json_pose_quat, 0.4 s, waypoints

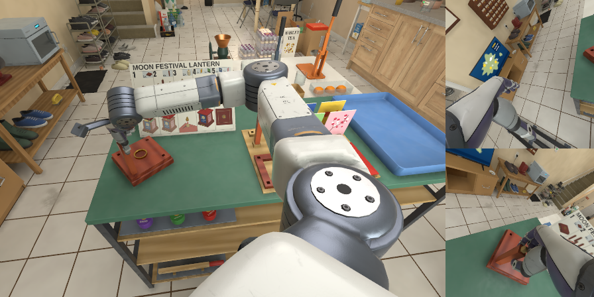R 630 -281 158, 2 0 -100, 98 -21 2, 14, tips 16 27 124, 16 67 125, 6 44 63, -10 43 56, -22 41 51. L 594 52 273, 0 0 -100, -100 0 0, 96, tips 15 12 123, 21 -106 124, 4 -106 125, -13 -107 122, -28 -104 102. Base. Head -54 44. Camera 98 -67 621, 42 -58 -70, -81 -58 0
{"right": {"position": [0.630, -0.281, 0.158], "rotation": [0.006, 0.778, 0.628, 0.011], "gripper": 0.014, "thumb": [0.016, 0.027, 0.124], "index": [0.016, 0.067, 0.125], "middle": [0.006, 0.044, 0.063], "ring": [-0.010, 0.043, 0.056], "little": [-0.022, 0.041, 0.051]}, "left": {"position": [0.594, 0.052, 0.273], "rotation": [0.000, 0.708, -0.707, 0.000], "gripper": 0.096, "thumb": [0.015, 0.012, 0.123], "index": [0.021, -0.106, 0.124], "middle": [0.004, -0.106, 0.125], "ring": [-0.013, -0.107, 0.122], "little": [-0.028, -0.104, 0.102]}, "base": [0.000, 0.000, 0.000], "head": [-0.947, 0.768]}

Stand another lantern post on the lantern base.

{"right": {"position": [0.630, -0.281, 0.164], "gripper": 0.022, "thumb": [0.016, 0.021, 0.124], "index": [0.015, 0.072, 0.125], "middle": [0.006, 0.043, 0.074], "ring": [-0.010, 0.042, 0.064], "little": [-0.021, 0.039, 0.058]}, "left": {"position": [0.594, 0.052, 0.274]}}
